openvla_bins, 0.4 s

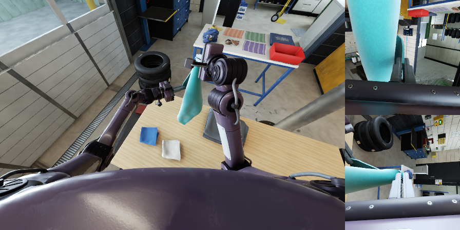R 107 -229 468, -18 -57 80, 5 -82 -58, 2. L 57 -159 670, 92 -30 27, -39 -81 43, 3. Base. Head 0 58. Camera 1639, 0 -53 -85

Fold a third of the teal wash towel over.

129 126 131 149 152 82 0 111 124 125 142 108 131 1 128 128 128 128 128
